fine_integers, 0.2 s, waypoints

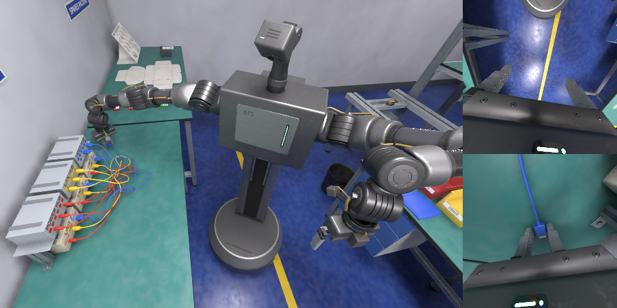R 121 -892 15, -7 -21 -97, 95 -30 0, 29. L 401 292 312, 0 0 -100, -49 87 0, 110. Camera 735 77 883, -67 -22 -71, -35 93 5
12146,-89158,1472,24173,17684,-2752,2867,40087,29197,31200,-7905,30379,8,11000

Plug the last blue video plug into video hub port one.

12142,-89174,1545,24179,17671,-2751,0,40073,29189,31209,-7913,30376,4,11000
